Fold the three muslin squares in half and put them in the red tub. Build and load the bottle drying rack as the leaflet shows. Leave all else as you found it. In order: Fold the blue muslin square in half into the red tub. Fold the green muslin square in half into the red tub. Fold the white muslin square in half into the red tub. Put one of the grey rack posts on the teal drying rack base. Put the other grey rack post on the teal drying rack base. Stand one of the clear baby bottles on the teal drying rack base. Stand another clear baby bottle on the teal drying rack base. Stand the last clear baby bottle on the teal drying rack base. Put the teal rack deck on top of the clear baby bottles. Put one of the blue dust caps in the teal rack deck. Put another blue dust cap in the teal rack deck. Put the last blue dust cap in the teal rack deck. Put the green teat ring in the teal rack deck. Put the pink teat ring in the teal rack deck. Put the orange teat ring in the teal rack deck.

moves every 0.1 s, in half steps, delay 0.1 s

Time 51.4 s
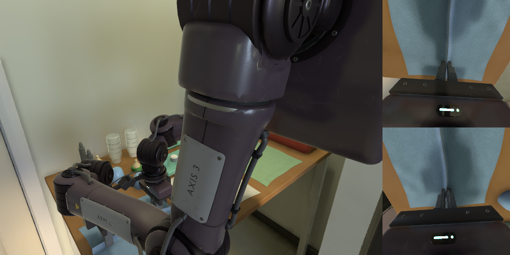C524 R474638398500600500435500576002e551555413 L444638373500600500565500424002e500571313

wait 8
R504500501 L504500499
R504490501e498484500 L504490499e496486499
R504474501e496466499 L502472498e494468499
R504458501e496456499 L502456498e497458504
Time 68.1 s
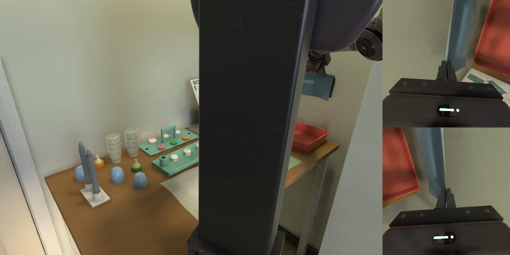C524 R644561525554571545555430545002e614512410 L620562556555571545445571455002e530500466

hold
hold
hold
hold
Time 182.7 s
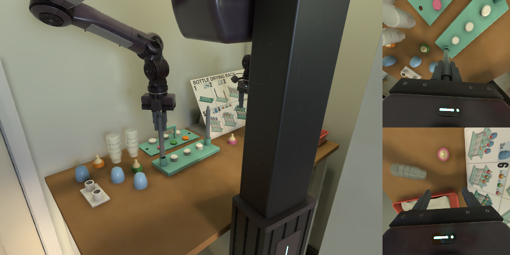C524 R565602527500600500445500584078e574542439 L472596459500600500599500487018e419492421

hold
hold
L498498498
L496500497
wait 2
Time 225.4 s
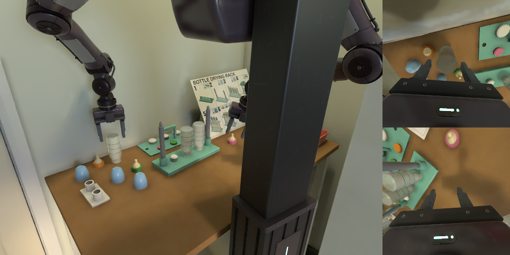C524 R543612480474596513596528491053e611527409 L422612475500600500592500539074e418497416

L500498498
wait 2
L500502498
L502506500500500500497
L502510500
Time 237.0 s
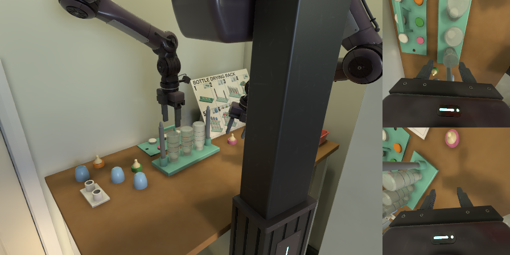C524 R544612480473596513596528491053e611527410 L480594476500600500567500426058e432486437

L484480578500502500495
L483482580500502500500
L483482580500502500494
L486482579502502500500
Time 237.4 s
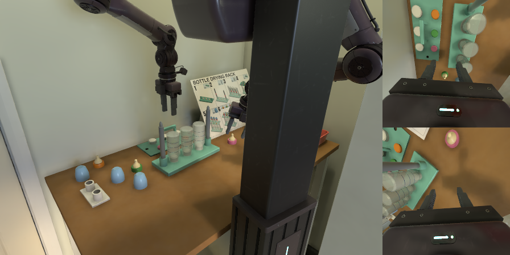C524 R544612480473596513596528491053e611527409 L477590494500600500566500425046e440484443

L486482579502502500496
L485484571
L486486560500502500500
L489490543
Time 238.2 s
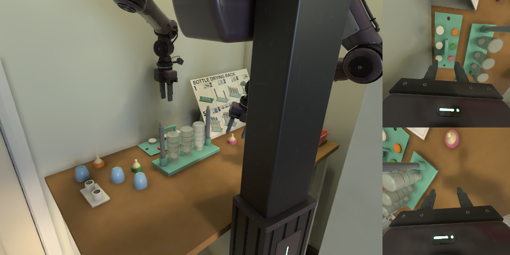C524 R544612480473596513596528491053e611527409 L473585517500600500564500423041e459484451

hold
hold
L501498496
L501498494
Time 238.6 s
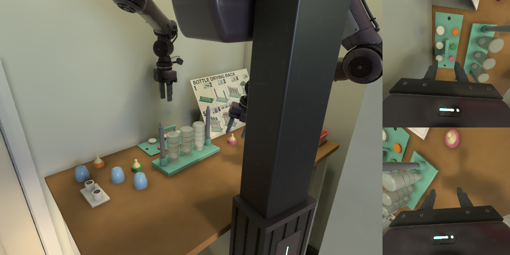C524 R544612480473596513596528491053e611527409 L473585517500600500564500423041e459484451

hold
hold
L499496496
hold
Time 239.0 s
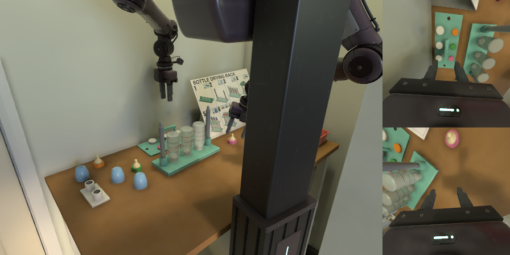C524 R544612480473596513596528491053e611527409 L473585517500600500564500423041e459484451

hold
R499498504
R503490527505504495500e485512505
R507476565511508488500e466522507
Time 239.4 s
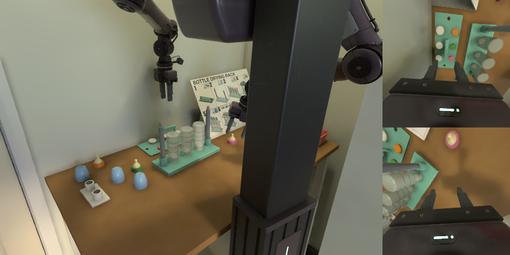C524 R544611483475596515596527490053e609528410 L473585517500600500564500423041e459484451

R513460597514514482500e446534515
R520446610510520480500e428540522
R522436601504522480500e416540530
R519432577495522485500e414534533
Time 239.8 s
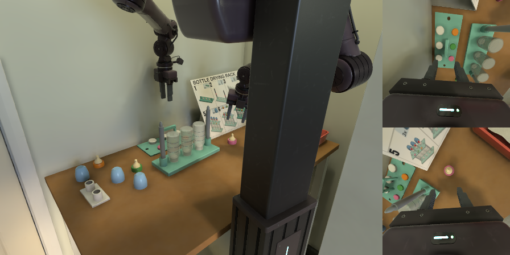C524 R548600506491597523597514479053e594536414 L473585517500600500564500423041e458484451

R512436549488520491500
R503446525486514499500
R498460510487510501500
R498478502
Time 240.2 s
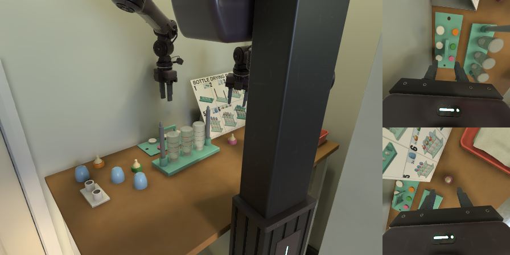C524 R549589514495599514594509467053e579540419 L473585517500600500564500423041e458484451

R498492498498502500500
hold
R500500498
hold
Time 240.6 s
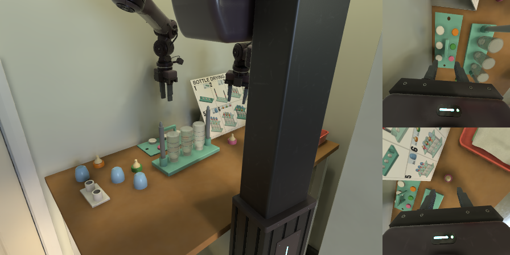C524 R549588514496599513593509466053e578540420 L473585517500600500564500423041e458484451

R498500498 L499502496
R498508498e503512505 L499510496e502508500
R501524496e502526502 L499522494e500522502
R501536496e499538504 L499536496e504538501
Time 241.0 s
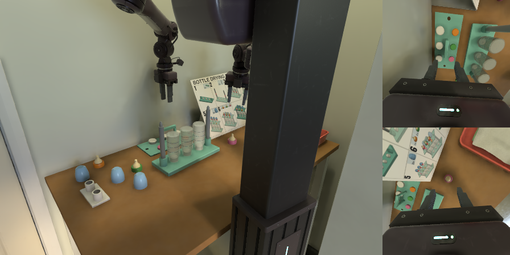C524 R549591514496599513594509466053e578543420 L473588517500600500564500423041e458486451

R498546498e499542504 L499546496e510548502
R498552498e501542504 L501550496e512552500
R500544498e501542504 L501544496e508548500
R498540498e499542504 L499540496e504544501
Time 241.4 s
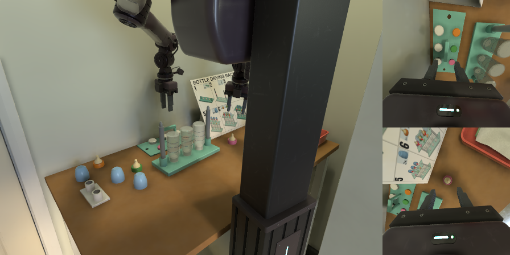C524 R550602514496599513593509466053e579552420 L473599517500600500564500423041e459497451

R498538498e499542504 L499538496e504542501
R498538498e499542504 L499538496e504544501
R500540498e497542504 L499540496e504544501
R500538498e497542504 L499540496e504544501
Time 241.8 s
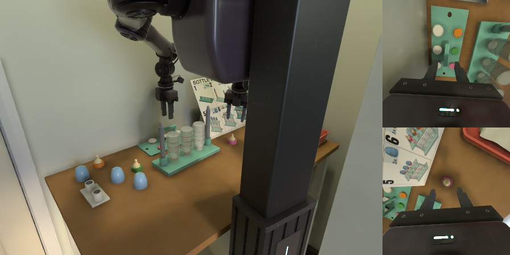C524 R549611514496599513594509466053e579562420 L473609517500600500564500423041e459506451

R498536498e497542504 L500536498e504542501
R498530498e497542504 L501528496e498536500
R500516498e497530504 L499514496e496524499
Re499510504
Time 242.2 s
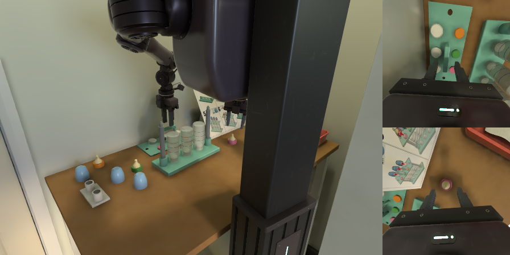C524 R549618514496599513594509466053e578570420 L473615517500600500564500423041e458513451

R499498496 L499498496
hold
hold
hold
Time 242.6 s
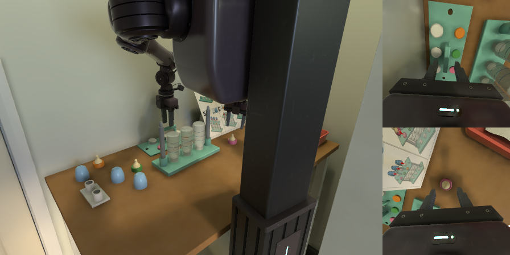C524 R549618514496599513594509466053e579570420 L473615517500600500564500423041e459513451

L499504496500500500497
L499508496
L499512496
L501518496
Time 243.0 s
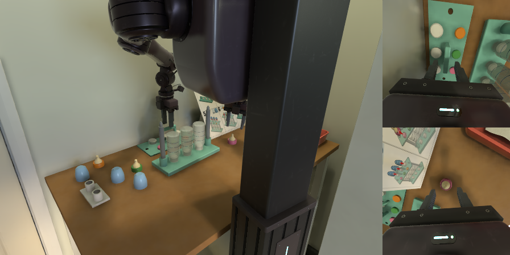C524 R549618514496599513594509466053e579570420 L473617517500600500564500423038e460515451

L501522496502500498495
L501524496502500500493
L499524496
L501520496
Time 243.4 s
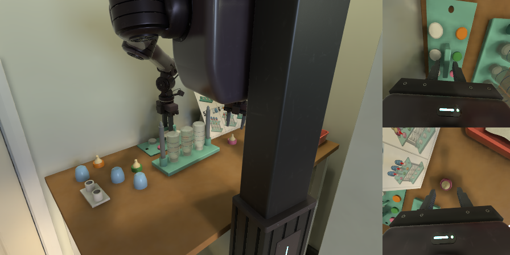C524 R549618514496599513594509466053e579570420 L473623517500600500564500423031e464519451

L499514496
L499506496
L499502494
hold
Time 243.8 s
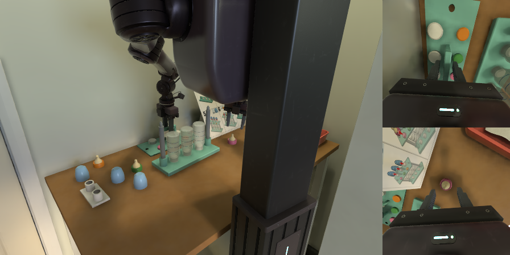C524 R549618514496599513594509466053e579570420 L473625517500600500564500423031e467521451

hold
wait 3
L497496493
hold
hold
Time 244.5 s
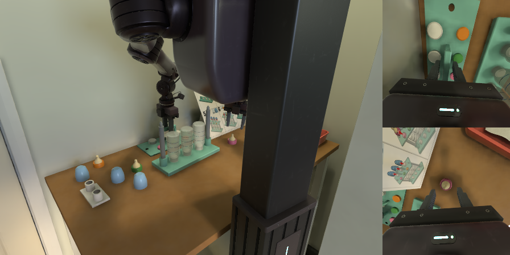C524 R549618514496599513594509466053e579570420 L473625517500600500564500423031e466521451

hold
L501496494500500500469
hold
L499498496
hold
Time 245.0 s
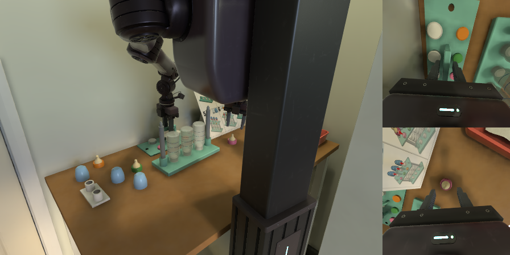C524 R549618514496599513594509466053e579570420 L473625517500600500564500423026e466521451

hold
hold
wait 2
R500494498 L499494494
R500484498e497488504 L499484494e496486499
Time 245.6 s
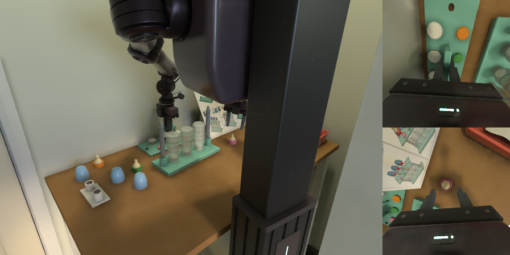C524 R549618514496599513594509466053e578570420 L473625517500600500564500423014e466520451

R498470498e499472504 L499468496e500470500
R498458498e499462504 L499452496e500460500
R501450496e497460504 L499442494e492454500
R501450496e497460505 L499446494e494454501
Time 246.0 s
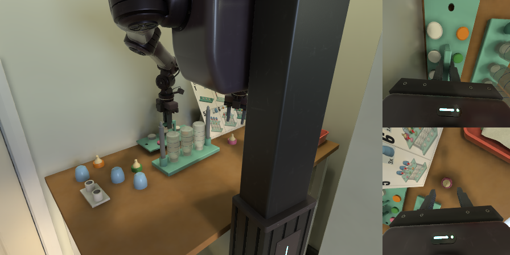C524 R549609514496599513594509466053e578563420 L473616517500600500564500423014e464511451

R498456498e499462506 L499456496e502460500
R498464498e501464506 L501462496e508468500
R500464498e499464504 L501462496e506468499
R500462498e499464504 L501460494e504466499
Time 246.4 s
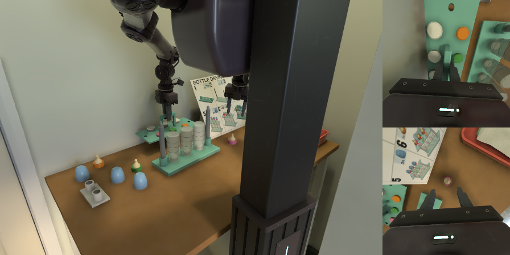C524 R549600514496599513594509466053e578554420 L473607517500600500564500423014e463503451

R498460498e499462506 L499458494e504464501
R499462496e499462504 L499460494e506466499
R501462496e499462504 L499460496e506466499
R500464498e501462504 L499462496e510468500
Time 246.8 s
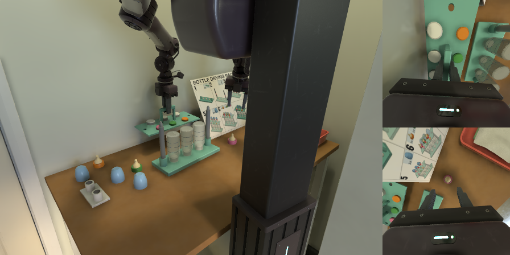C524 R549592514496599513594509466053e578546420 L473599517500600500564500423014e463494451

R498474498e501462504 L499472496e518476500
Re501480504 Le516490499
hold
hold
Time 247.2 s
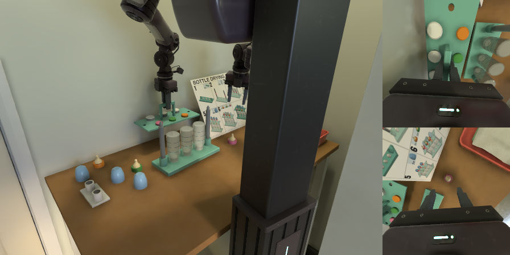C524 R549589514496599513594509466053e579541420 L473596517500600500564500423014e465491451

hold
hold
L502488492
L502480490
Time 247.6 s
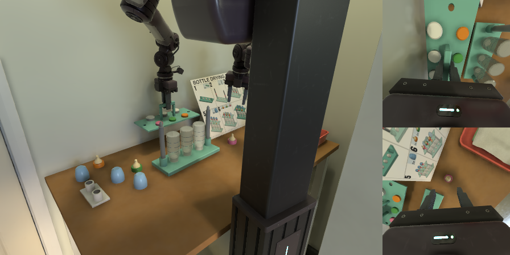C524 R549589514496599513594509466053e579541420 L473595517500600500564500423014e464490451

L500468488
L499458485500500498500
L501446484
L504436482
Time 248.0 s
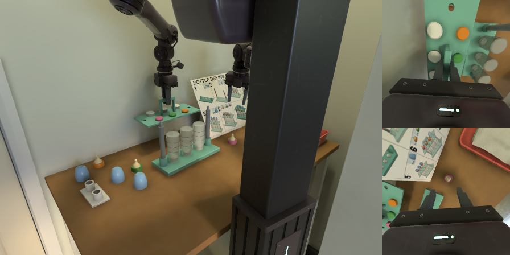C524 R549589514496599513594509466053e579541420 L473587515500600501564500423014e454484450

L506432481500498500500
L507436477
L512446472
L517458467
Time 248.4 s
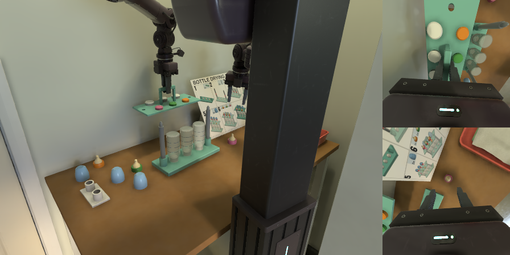C524 R549589514496599513594509466053e578541420 L475573510500600501565500424014e445476448

L523472460
L529482451500498500500e479484492
L531490447e483480492
L534496444498498498500e489488496
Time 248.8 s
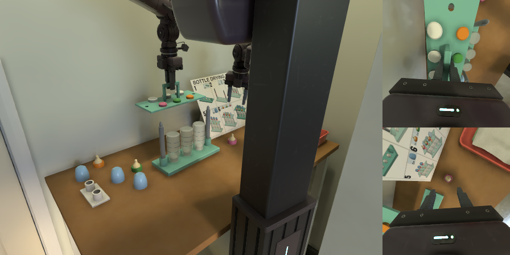C524 R549589514496599513594509466053e578541420 L481569501500600501566501425014e440472445

L534498444
L536498444500498500500
L536498444
L534498446
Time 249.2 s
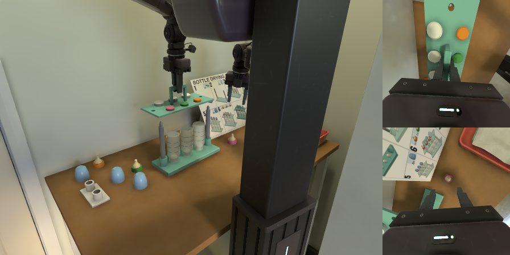C524 R549589514496599513594508466053e579540420 L489569489500600501567500426014e437473444

L528502453
L522504464
L515504475
L510506484
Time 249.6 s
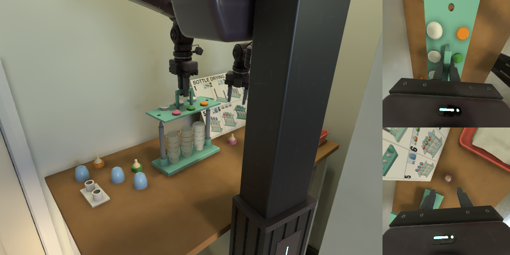C524 R549589514496599513594509466053e579540420 L494571481500600500567500426014e437475443

R500498498 L504506491
L501502496500498500500
hold
hold
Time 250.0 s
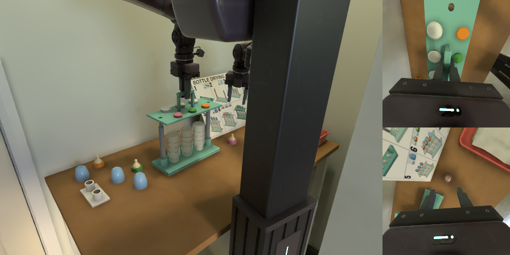C524 R549589514496599513594509466053e579540420 L495572480500600500567500426014e437475443

hold
hold
L500498498
hold
L500498498
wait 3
L499500496
L499502496
L499504496
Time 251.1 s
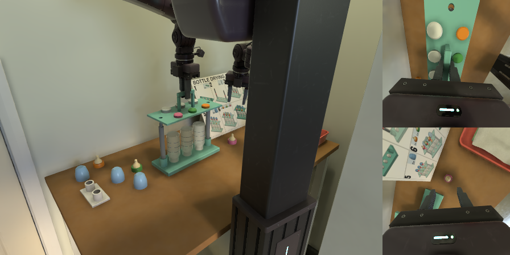C524 R549589514496599513594509466053e579540420 L495572480500600500567500426014e437476443

L499506496
L501508496
L500508498
L498508498
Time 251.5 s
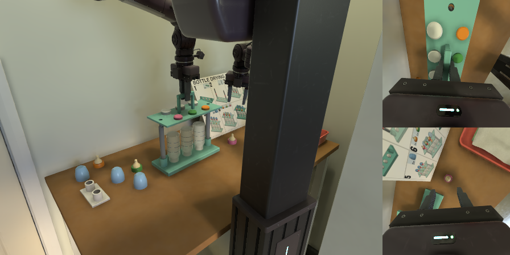C524 R549589514496599513594509466053e579540420 L495574480500600500567500426014e438477443

L498508498
L500508498e504502503
L501506496e502498502
L501506496
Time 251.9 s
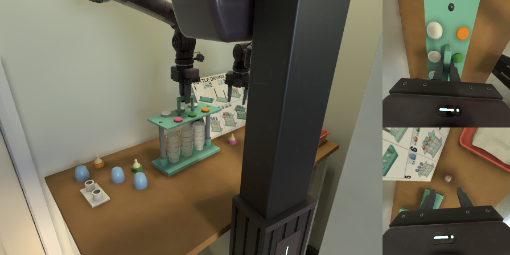C524 R549589514496599513594509466053e578541420 L495577480500600500567500426014e438478444

L498508498
L498508498
L501508496
L501506496
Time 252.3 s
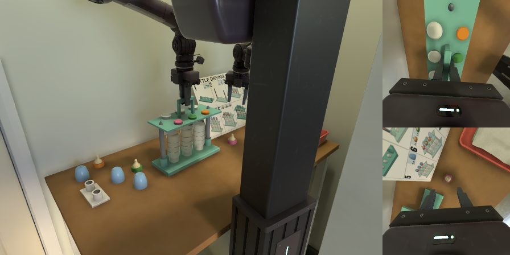C524 R549589514496599513594509466053e578541420 L495579480500600500567500426014e439479444

L498498498
hold
hold
hold
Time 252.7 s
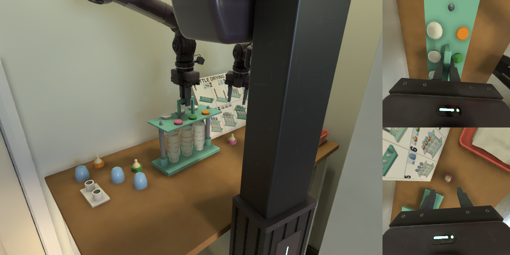C524 R549589514496599513594509466053e578541420 L495579480500600500567500426014e438479444

hold
hold
L501498496500500500518
hold
hold
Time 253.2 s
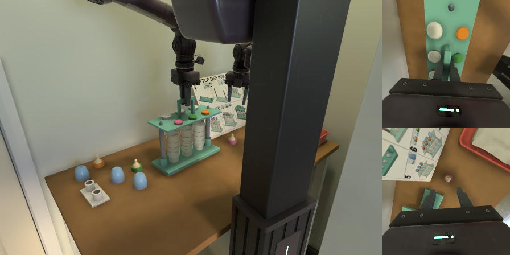C524 R549589514496599513594509466053e578541420 L495579480500600500567500426014e438479444

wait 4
L498500498
hold
hold
hold
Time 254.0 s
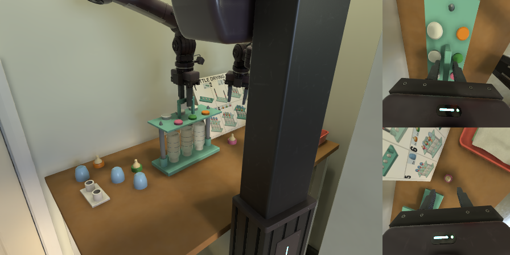C524 R549589514496599513594509466053e578541420 L495579480500600500567500426032e438479444

L499494496
L499486496502500500505
L500476498
L500470498500500500511
L497464495500502500500
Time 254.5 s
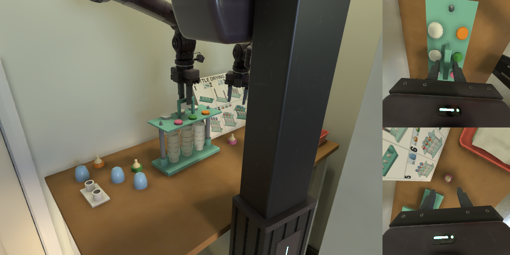C524 R549589514496599513594509466053e578541420 L495575480500600501567501426042e437476444

L491462492500506500505
L482470486500510500500
L471478480500516500505
L461486473500524500500
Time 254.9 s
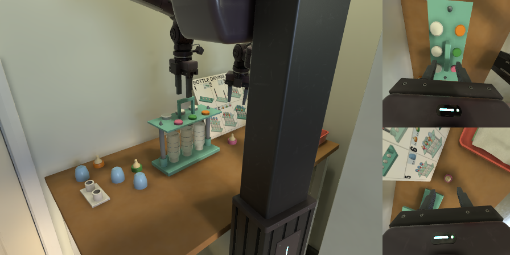C524 R549589514496599513594509466053e578541420 L492568478500600501563501422053e433472441

L451494470500530500505
L448498467500532500500e458478465
L448500465500532500504
L448500465500532500500
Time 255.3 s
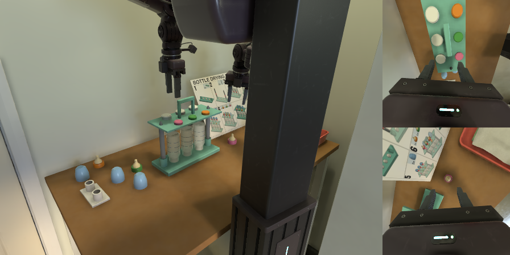C524 R549589514496599513594509466053e578541420 L481567472500600501543501410062e424468433

L450504467500532500500
L448510467500532500500
L450514467500532500503
L448518467500532502500
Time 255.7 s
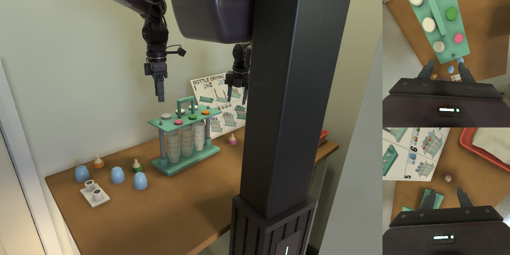C524 R549589514496599513594509466053e578541420 L471568466501600501523501403062e417467426

L449518469500532502500
L449518469500532500500e477494463
L450520467500532500503e478490459
L450520467500532500500
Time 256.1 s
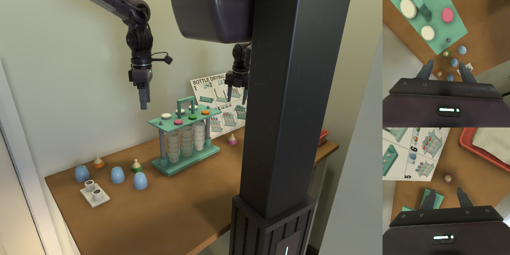C524 R549588514496599513594509466053e578540420 L457573458500600500494500400068e410465414

L450518467500532500500
L449518469500532500500e478512448
L449522469500532500500e478520447
Re501500504 L451528470502532500500e484528448
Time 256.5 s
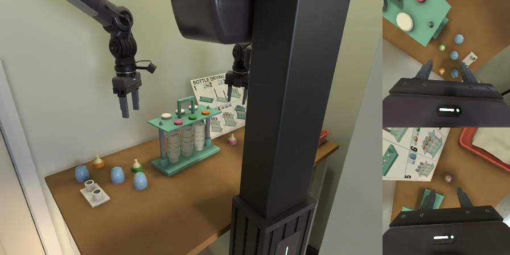C524 R549589514496599513594509466053e578541420 L446578452501600500470500405068e405467403

L457534473502532502503e488526457
L462546476500532502500e495528474
L468556479500530500500e498534479
L473566482500528500500e502534492
